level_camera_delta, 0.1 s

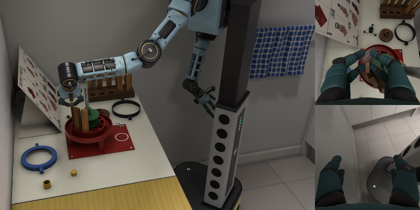R 358 1157 1884, 68 72 16, 10 13 -99, 112, tips 19 -66 131, 19 66 131, -19 66 131, -19 -66 131. L -329 819 1363, -13 82 55, 96 -4 28, 9, tips 19 13 131, 19 -13 131, -19 -13 130, -19 13 130. Base. Camera 1857, 2 52 85, 100 -3 0

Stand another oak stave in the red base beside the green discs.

R500500500r500500500 L491458503500497500511t500506500i500494500m500494500r500505500 B500500500
